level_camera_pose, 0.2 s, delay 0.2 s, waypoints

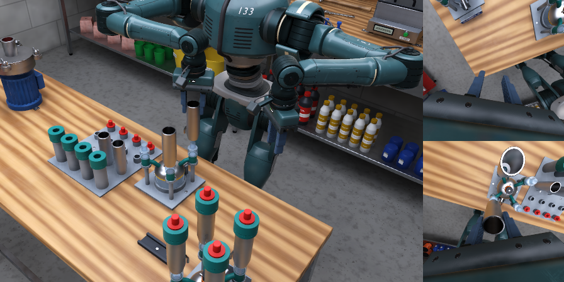R -28 656 1002, 0 100 0, -99 0 12, 40. L 190 643 831, 0 100 0, -27 0 96, 38. Base. Camera 949, 2 61 79, 100 -4 0
R493664500500600500401500512040 L548661458500600500473500596038 B500500500

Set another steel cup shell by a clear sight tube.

R493667500500600500400500500030 L548661458500600500472500596038
